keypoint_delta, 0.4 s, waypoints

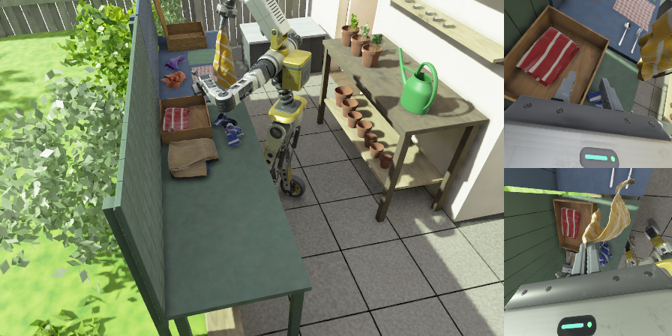R -200 784 2133, -36 93 -10, 81 37 46, 2. L -330 1055 1861, -27 71 65, 90 -6 44, 45. Base. Camera 2112, -2 66 75, 100 3 0

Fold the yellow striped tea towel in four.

R491453509509505506502500502 L500500500500500500500500500 B500500500
